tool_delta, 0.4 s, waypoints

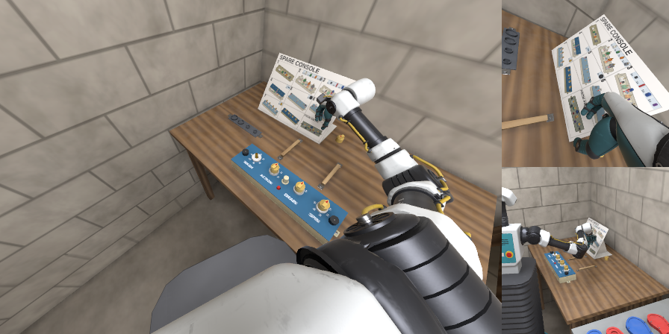R 316 481 594, 0 100 -1, -6 1 100, 44, tips 14 17 124, 24 76 125, 7 76 125, -10 40 66, -21 39 60. Base. Head -25 52. Camera 618, 1 81 59, 100 -1 0

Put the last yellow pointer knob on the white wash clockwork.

R504501499500500500500t500500500i500500500r500500499l500500500 B536523421 E501500
